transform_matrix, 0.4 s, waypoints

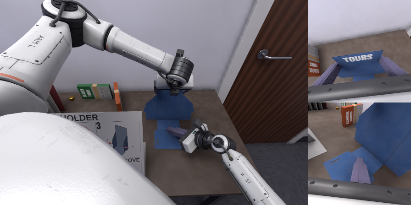R 471 236 778, 9 83 -55, 99 -11 0, 0. L 556 312 925, 47 39 -79, 64 -77 0, 112. Base. Head 40 45. Camera 131 52 1342, 54 45 -71, 64 -77 0
right matrix: 0.058 0.994 0.088 0.471 0.552 -0.105 0.827 0.236 0.832 0.001 -0.555 0.778; gripper: 0.000
left matrix: 0.611 0.639 0.466 0.556 0.507 -0.769 0.389 0.312 0.607 -0.001 -0.795 0.925; gripper: 0.112
base: 0.000 0.000 0.000
head: 0.697 0.786

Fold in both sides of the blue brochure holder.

right matrix: 0.062 0.994 0.085 0.470 0.567 -0.105 0.817 0.233 0.821 -0.002 -0.570 0.771
left matrix: 0.618 0.635 0.463 0.526 0.507 -0.772 0.382 0.287 0.600 -0.001 -0.800 0.925; gripper: 0.110
